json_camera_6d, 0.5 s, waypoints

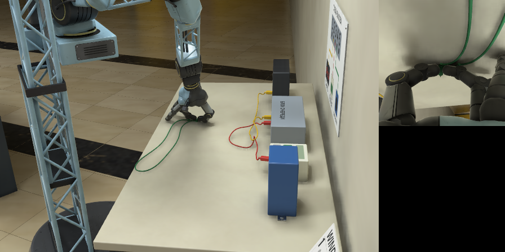R 32 -26 1981, 13 72 68, -91 -18 36, 4, tips 0 -16 158, 30 119 162, 0 11 160, -30 119 161. Base. Camera 1579, -5 -91 -41
{"arm": {"position": [0.032, -0.026, 1.981], "rotation": [-0.383, 0.671, -0.635, -0.914, -0.179, 0.363], "gripper": 0.004, "thumb": [0.000, -0.016, 0.158], "index": [0.030, 0.119, 0.162], "middle": [0.000, 0.011, 0.160], "ring": [-0.030, 0.119, 0.161]}, "base": [0.000, 0.000, 0.000]}

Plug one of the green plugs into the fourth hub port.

{"arm": {"position": [0.030, -0.055, 1.969], "rotation": [-0.383, 0.672, -0.635, -0.914, -0.176, 0.365], "gripper": 0.000, "thumb": [0.000, -0.008, 0.153], "index": [0.030, 0.108, 0.170], "middle": [0.000, -0.001, 0.153], "ring": [-0.030, 0.108, 0.169]}, "base": [0.000, 0.000, 0.000]}
